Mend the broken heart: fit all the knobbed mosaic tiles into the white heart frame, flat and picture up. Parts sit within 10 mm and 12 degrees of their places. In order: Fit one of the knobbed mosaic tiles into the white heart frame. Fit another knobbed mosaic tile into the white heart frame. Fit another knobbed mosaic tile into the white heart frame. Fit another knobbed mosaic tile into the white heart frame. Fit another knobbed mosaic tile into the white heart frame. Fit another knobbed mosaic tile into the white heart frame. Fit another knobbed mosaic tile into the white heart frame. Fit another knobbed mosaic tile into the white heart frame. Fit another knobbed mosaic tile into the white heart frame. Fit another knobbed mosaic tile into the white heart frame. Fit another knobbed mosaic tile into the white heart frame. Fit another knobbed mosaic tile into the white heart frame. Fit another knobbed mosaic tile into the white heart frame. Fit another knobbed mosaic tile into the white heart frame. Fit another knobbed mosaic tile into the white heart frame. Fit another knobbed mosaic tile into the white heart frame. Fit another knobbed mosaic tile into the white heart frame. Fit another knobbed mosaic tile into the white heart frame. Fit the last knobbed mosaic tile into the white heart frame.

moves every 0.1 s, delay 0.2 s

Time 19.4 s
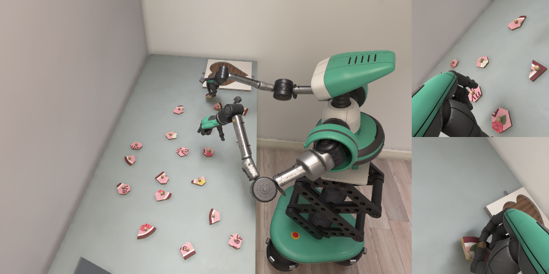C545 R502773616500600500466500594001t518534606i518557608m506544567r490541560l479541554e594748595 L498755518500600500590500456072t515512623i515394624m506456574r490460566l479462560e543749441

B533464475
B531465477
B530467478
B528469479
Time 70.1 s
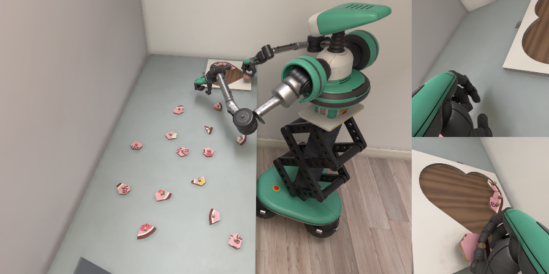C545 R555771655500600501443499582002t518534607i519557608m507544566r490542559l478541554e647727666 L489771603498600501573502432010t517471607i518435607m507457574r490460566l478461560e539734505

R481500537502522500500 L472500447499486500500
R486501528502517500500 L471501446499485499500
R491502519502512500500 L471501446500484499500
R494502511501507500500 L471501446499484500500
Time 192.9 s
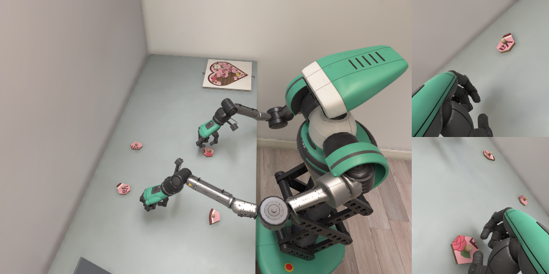C545 R497775507500600500407501464011t518529606i518566608m506543574r490540566l479539560e584767551 L444771425494600493600505495010t518471607i518435607m506457574r490460566l479461559e546723387

R501513500
R501510501
R500506501
R500504500
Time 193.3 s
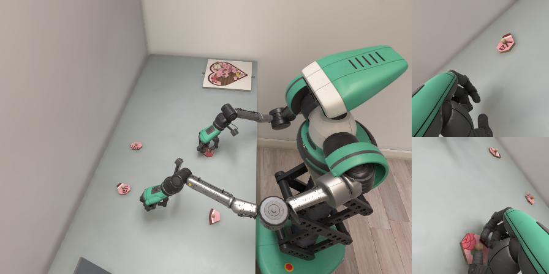C545 R497781507501600500407501463011t518529606i518566608m506543574r490540566l479539560e587768551 L444771425494600493600505495010t518471607i518435607m506457574r490460566l479461559e546723387

hold
hold
hold
R500499500t500505500i500495500 L507499499500507500500
R499499499499500500500 L516500499500516500500
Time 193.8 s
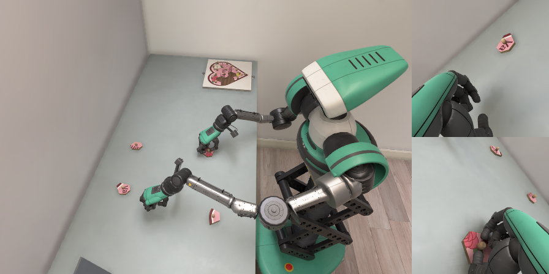C545 R497782507500600500407501464011t518529606i518566608m506543574r490540566l479539560e588768551 L444771425494600493600505495010t518471607i518435607m506457574r490460566l479461559e546723387

Ri501495500 L526500497501526499500
R500499499501500500500i501495500 L535500496501536498500
Rt500501500i501495500 L542499495501543498500
Rt500502500i500495500 L546499496501547498500
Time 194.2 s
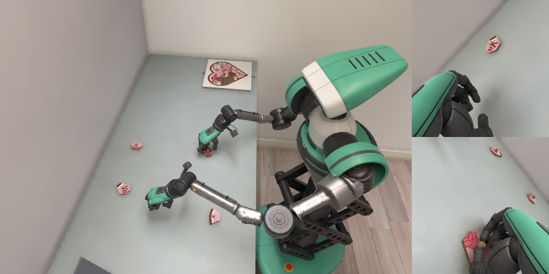C545 R497782506501600500407500464004t518533606i518560608m506543574r490540566l479539560e587768550 L452771425494600495594504466010t518471607i518435607m506457574r490460566l479461559e553725375

Rt500499499i500499499 L547500496501550497500
R500499500t500501498i500498498m500500497r500500498l500500498 L547500496501550497500
R500495500r500500497l501500497 L547499497500550497500
R501489501t500503499i500497499m500500497 L547500497499549497500e499497499
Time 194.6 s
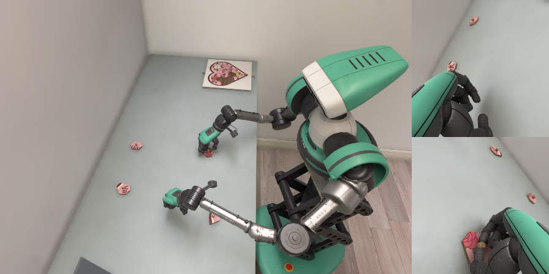C545 R497782506501600501407501464002t517533607i518557608m506543574r490540566l479539560e587768550 L470771423495600499557502418010t518471607i518435607m506457574r490460566l479461559e559727367

R501483503500501500500m500500497r500500497l501500497 L542500497499545497500
R501479507500503500500m500500497r500500497 L537502497499539497500
R503481519500507500500t500503499m500500497 L528505498500530497500
R505486533500512500500m500500497r499501498l500501499 L520507499500521498500
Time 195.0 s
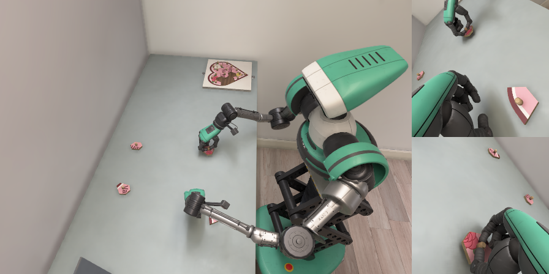C545 R497777507500600501407501464002t517534606i518557608m506543570r491540563l479539556e585767551 L489771422497600500490500401010t518471607i518435607m506457574r490460566l479461559e560727365

R507492548500517500500 L512508500499513499500
R510497557500521500500 L507507500499506499500
R510499561500522500500i501497498m500501500r500501499l500501499 L503504500500502499500
R510499562501522499500
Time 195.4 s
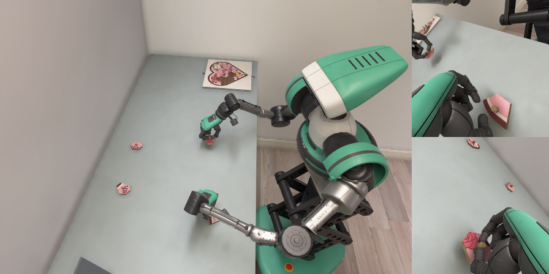C545 R499771524500600500401500485001t517534606i518557608m506543566r490541560l479540554e592766555 L499774421500600500456500410010t518471607i518435607m506457574r490460566l479461559e560728367

R510500562501523499500
R510500562501523500500
R510501562500523500500
R510501563500523500500
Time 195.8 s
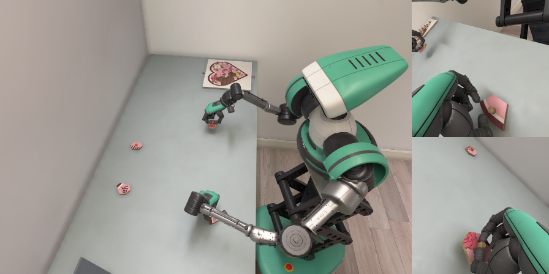C545 R504771551501600500402501519002t517534606i519557608m506544567r490541559l479541554e600766557 L499775421500600501455501411010t518471607i518435607m506457574r490460566l479461559e560729367

R509500563501523499500
R509500562501523499500
R509500562501523500500
R510500562501522500500
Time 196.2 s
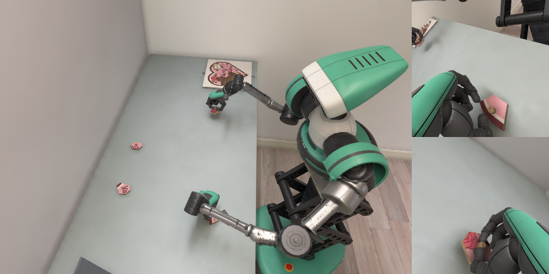C545 R508771578501600499414501551002t517534606i519557608m506544567r490541559l479541554e601765558 L499775421500600500455501411010t518471607i518435607m506457574r490460566l479461559e560729367

R510500562501522500500
R509500562501523500500
R509500562501523500500
R509500562501523500500
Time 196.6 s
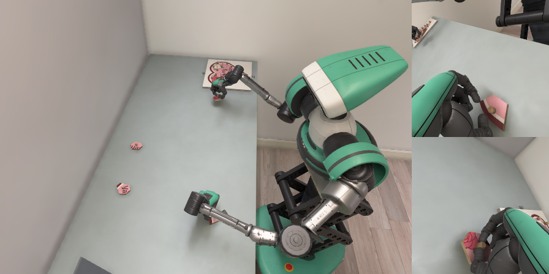C545 R512771605500600499435501576002t517534606i519557608m506544567r490541559l479541554e597762562 L499775421500600500455501411010t518471607i518435607m506457574r490460566l479461559e560729367

R509500562500523499500
R509500561500522499500
R508500555501520500500
R507501548502518500500
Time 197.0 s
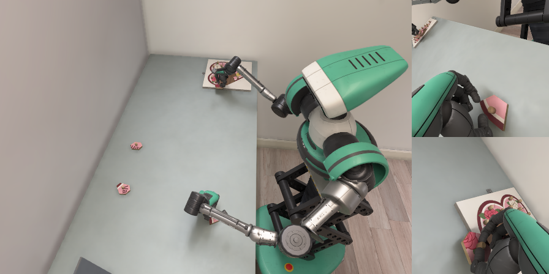C545 R515771628501600498461502592002t517534606i519557608m506544567r490541559l479541554e591758567 L499775421500600500455501411010t518471607i518435607m506457574r490460566l479461559e560729367

R505501536502514500500
R504502525501509500500
R502503515501505500500
R501503508501503500500
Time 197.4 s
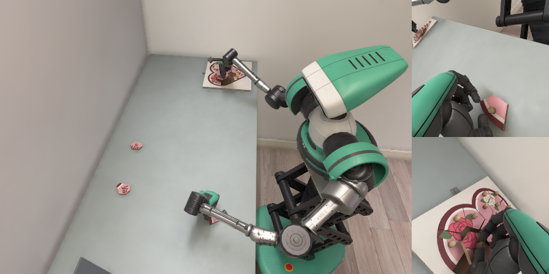C545 R519771651500600499488501599002t517534606i519557608m506544567r490541559l479541554e583749574 L499775421500600500455500411010t518471607i518435607m506457574r490460566l479461559e560729367

hold
hold
hold
R498506500502502499500 L503506499
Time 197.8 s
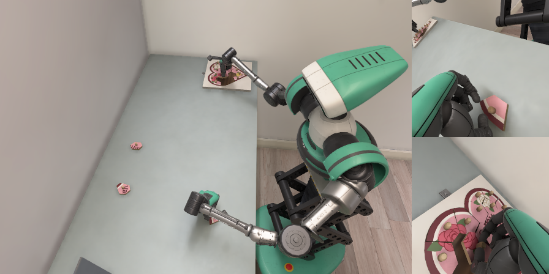C545 R519772654500600499492501600002t517534606i519557608m506544567r490541559l479541554e582748574 L499775421500600500455501411010t518471607i518435607m506457574r490460566l479461559e560729367

R496512500504504498500t501502499 L506512498
R497512500 L505514498
R499509500 L502513499
R500507500 L501510500
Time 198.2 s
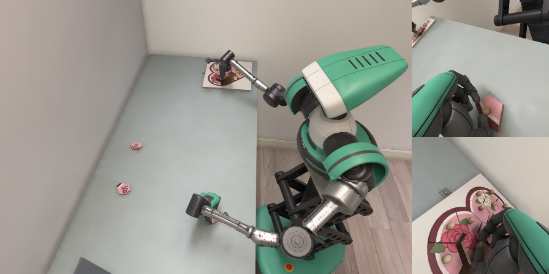C545 R518776654502600503495497600002t518534606i519557608m506544567r490541559l479541554e581749573 L501779420500600500455501411010t518471607i518435607m506457574r490460566l479461559e561730366

R500506500 L501507501
R500505501 L500503500
R499505501
R499504501
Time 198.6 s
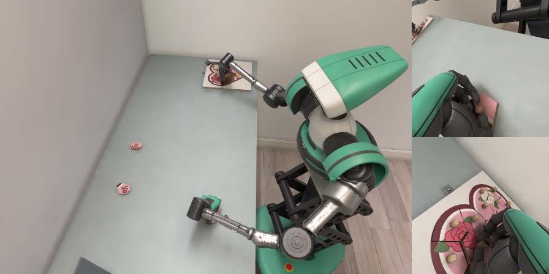C545 R518779654502600503495497600002t518534606i519557608m506544567r490541559l479541554e581749573 L501782421500600500455501411010t518471607i518435607m506457574r490460566l479461559e562732366

R500503500
R500502500
hold
hold
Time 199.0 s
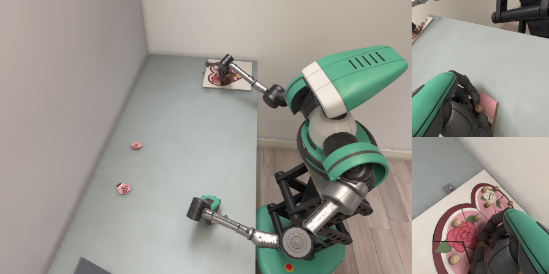C545 R518780654502600503496497600002t518534606i519557607m506544567r490541559l479541554e581749573 L501782420500600500455501411010t518471607i518435607m506457574r490460566l479461559e562732366

Rt500501500i500497499 L500500500500500501500t499497500i500502500
Ri500499500 Lt499495500i500505500
Rt500499500i500501500 Lt500495500
R500500500t500498500 Li500505500
R500496500t500497501i500502500 L500500501500500499500i500505500
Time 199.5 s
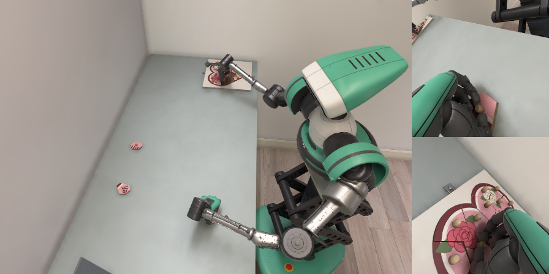C545 R518780654502600503495497600002t518534606i519557608m506544567r490541559l479541554e581749573 L501782420499600500455500411005t517468607i518438608m506457574r490460566l479461559e562732366

R500490500t500497501i500503500 Lt500499500i501505500
R500483498500499500500t500496500i499506500m500500501r500500501l500500501e503496505 Lt500502500i500501500
R501480493500496500500t500498500m500499504r500500502 L500499499t500499498i500501498m500500499r500499499l500500499
R501482482500490500500m500499505l500499502 L500494499i500501498m500500497r500500497l500500497e499494498
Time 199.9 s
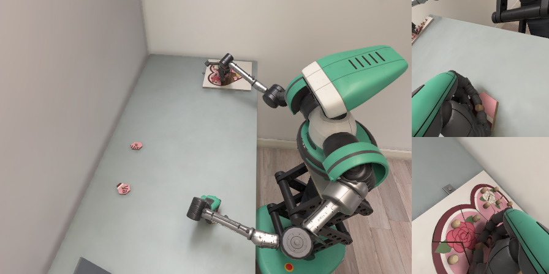C545 R518778654502600503495497600007t518531607i519560608m506544567r490541559l479541554e581748573 L501782421500600500455501411002t518466607i518442608m506457574r490460566l479461559e561732366

R502486469500483500500m500500505r500500502 L500488500t500496499i500503499l501500497
R503490456499476500500m500500504r500500502l500500502 L500482501500498500500t500498500m500500497r500500497
R504495446499470500500r500500502l500500502 L499478502500495500500m500500497r500500497l501499498
R504497442499467500500r500500502 L495480506500485500500t501497499i501503499m500500497
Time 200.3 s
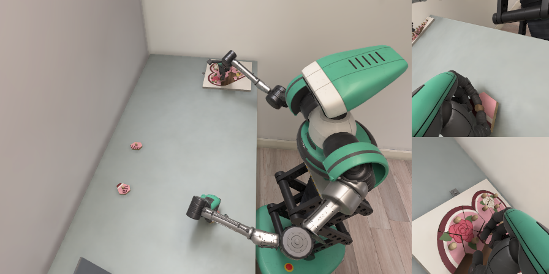C545 R518771644502600504476497597010t518529607i518565608m506544572r490541562l478540556e590754570 L501779421500600500456501410001t518466606i518442607m506457571r490460563l479461557e561729365

R504497441499467500500r500500502l500500502 L490485511500474500500m500500497r500499498l500499498
R503497441499467500500r500500502 L486492516500463500500r500499498
R503498442498467499500 L483496519500455500500
R503498441498467499500r500499501l501499501e523505490 L482498521500452500500e509499490
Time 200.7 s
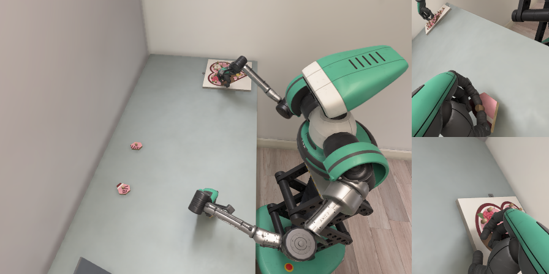C545 R519769619500600504434497575010t518529607i518565608m506543574r490541564l478540558e603762562 L497771424500600500484500401001t518466606i519443608m506457568r490460560l479460554e564729362

R503498441498467500500r500499501 L481499522500451500500
R503498441498467500500 L481500521500451501500
R502498441499467499500 L482500521500451501500
R502498441499467499500 L482500522500451501500
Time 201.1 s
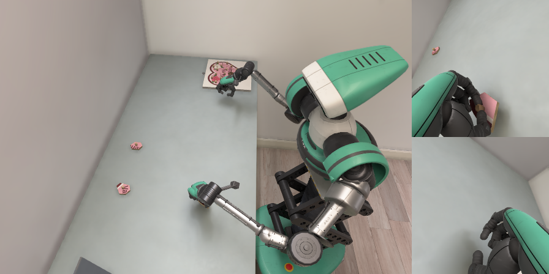C545 R521768596499600502408499540010t518529607i518565608m506543574r490540566l479539559e610764559 L491771432501600499545499411001t518466606i519443608m506457567r490459560l479460554e566728360

R502499442498468499500 L481500522500451501500
R502499447498470499500 L480500522500450501500
R502498455498474500500 L481500522499450501500
R501499467499481500500 L481500522499450501500
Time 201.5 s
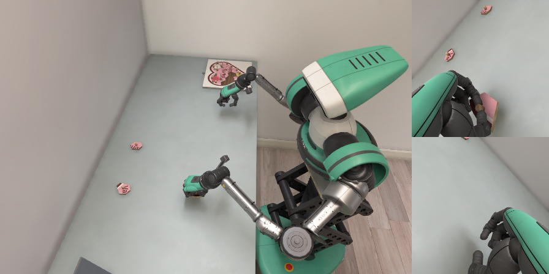C545 R522768568500600502401500487010t518529607i518565608m506543574r490540566l479539559e615763557 L482771442501600501596499473001t518466606i519443608m506457567r490459560l479460554e557731372

R501500478499488500500 L482500522499451501500e474498563
R500499489499494500500 L484500520499456500500e479493563
L486500517498462500500e485490560
R500500500 L490501513498471500500e491490549
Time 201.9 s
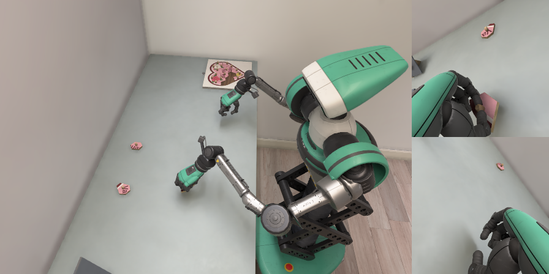C545 R523767555500600501407500463010t518529607i518565608m506543574r490540566l479539559e614763558 L473771452500600502590499544001t518466606i519443608m506457567r490459560l479460554e547731397

L494502509499480500500e495489535
L497502504500488500500e497490520
L499502502500494500500e498493510
L499502501499497501500
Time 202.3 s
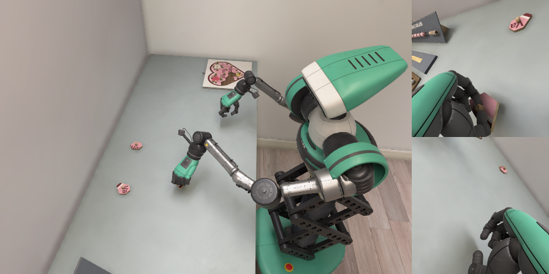C545 R523767555500600500407500462010t518529607i518565608m506543574r490540566l479539559e614763558 L469772456500600500568500574001t518466606i519443608m506457567r490459560l479460554e545728411

hold
hold
L501499500
hold
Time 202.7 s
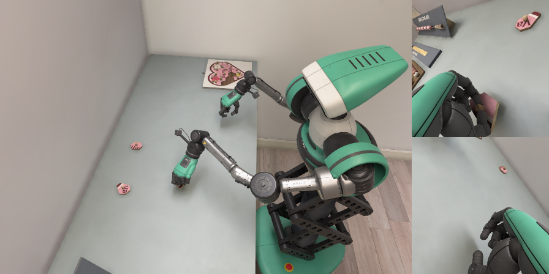C545 R523767555500600500407500462010t518529607i518565608m506543574r490540566l479539559e614763558 L469772457499600500563501578001t518466606i519443608m506457567r490459560l479460554e544726414

hold
B499495493
B496486482
B493477469
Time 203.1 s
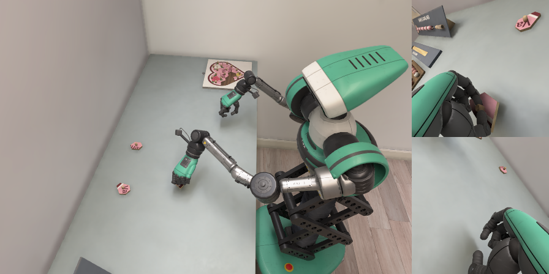C545 R523767555500600500407500462010t518529607i518565608m506543574r490540566l479539559e615763559 L469772457499600500563501578001t518466606i519443608m506457567r490459560l479460554e544726415

B490469459
B488463450
B487459444
L501499500500500500500 B486458442
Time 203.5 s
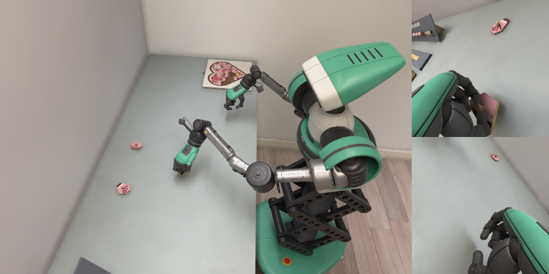C545 R532767572500600501404500470010t518529607i518565608m506543574r490540566l479539559e624763567 L470772479499600500569500572001t518466606i519443608m506457567r490459560l479460554e542726430

B486459443
B487461447
Li500504498m500499499r500499499 B489466453
B491473462
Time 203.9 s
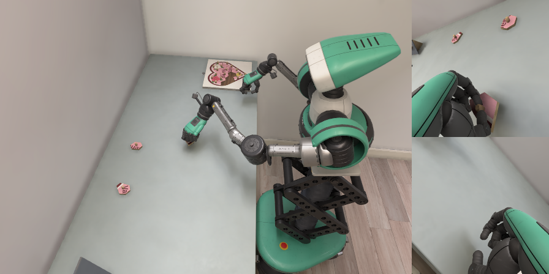C545 R560767608500600500401500489010t518529607i518565608m506543574r490540566l479539559e651763587 L481772529499600500582501557001t518466606i519443608m506457567r490459560l479460554e542726470

B494481473
B497490486
L498500497 B501494492
B504488483
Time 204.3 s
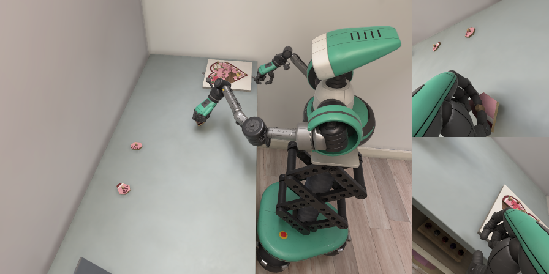C545 R576767624500600500400500499010t518529607i518565608m506543574r490540566l479539559e662763593 L490772553499600500587501549001t518466606i518443608m506456566r490459559l479460554e544726485

B507476467
B509464451
B511456441
B512451435
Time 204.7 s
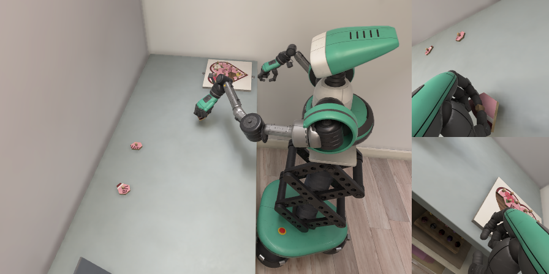C545 R585766634500600501400500507010t518529607i518565608m506543574r490540566l479539559e671763600 L493772570500600501591500542001t518466606i518443608m506456566r490458559l479460554e543726504

B512451433
B511455437
B509461445
B507470458
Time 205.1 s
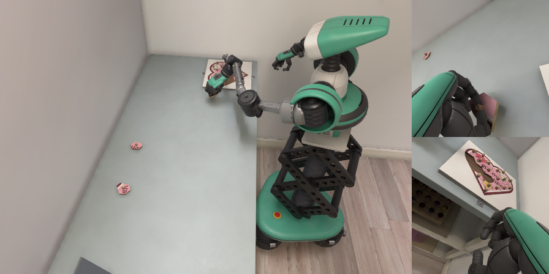C545 R609767661500600500403500524010t518529607i518565608m506543574r490540566l479539559e686763610 L508773614500600500597500526001t518466606i518443608m506456566r490458559l479460554e544726535

B505481473
hold
hold
hold
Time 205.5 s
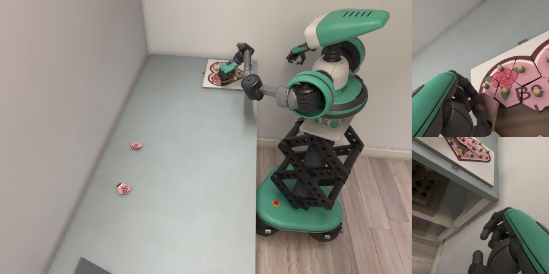C545 R632768678500600500407500537010t518529607i518565608m506543574r490540566l479539559e700763616 L525772645499600500599501512001t518466606i518443608m506456566r490458559l479460554e550726561

hold
hold
hold
hold
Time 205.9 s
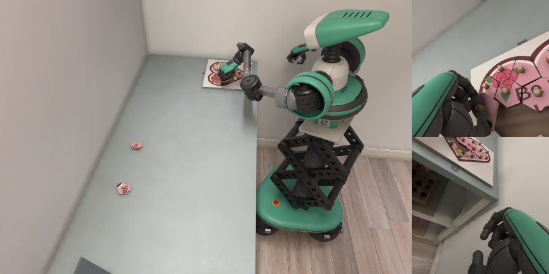C545 R631767676500600500407500537010t518529607i518565608m506543574r490540566l479539559e699763616 L524772643499600500599501513001t518466606i518443608m506456566r490458559l479460554e549726560

hold
hold
hold
L502507500499503504500e498500498
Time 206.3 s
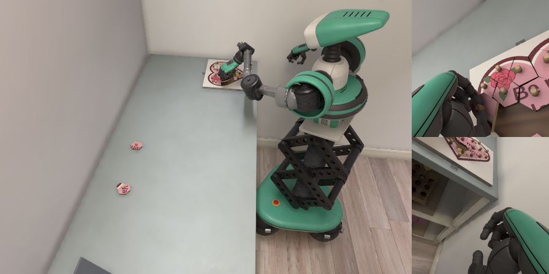C545 R631767677500600500407500537010t518529607i518565608m506543574r490540566l479539559e699763616 L524772643499600500599501512001t518466606i518443608m506456566r490458559l479460554e549726560

L503513499498506506500e496500497
L502513499499504504500e497499498
L500509499500502502500e498498500
hold
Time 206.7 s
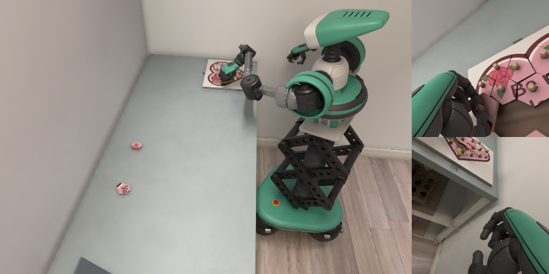C545 R631767677500600500407500537010t518529607i518565608m506543574r490540566l479539559e699763616 L525776643494600499600506507001t518466606i518443608m506456566r490458559l479460554e548726560

L500500500500500500500
hold
hold
L500501500
